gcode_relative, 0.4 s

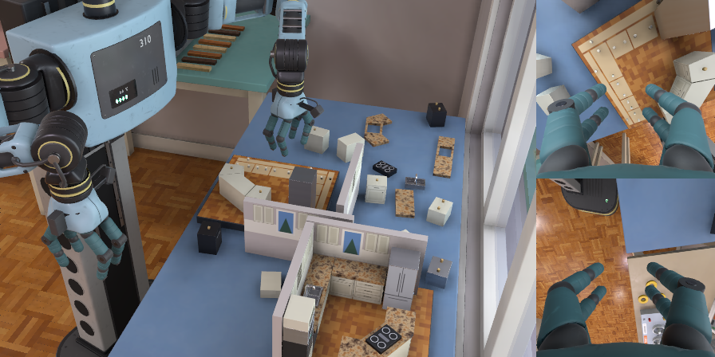R 327 -350 227, 0 0 -100, 99 16 0, 56, tips 19 -36 131, 19 36 131, -19 36 131, -19 -36 131. L 339 246 130, -1 -1 -100, -18 -98 1, 50, tips 19 33 131, 19 -33 131, -19 -33 131, -19 33 131. Base. Camera 950 -786 894, -44 68 -59, 84 54 0

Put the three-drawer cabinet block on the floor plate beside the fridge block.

T1 G91 G1 X0.0 Y0.0 Z0.0 A0.0 B0.0 C0.0 S56.1
T2 G91 G1 X-10.1 Y107.8 Z-1.6 A-0.3 B-0.3 C7.8 S50.1
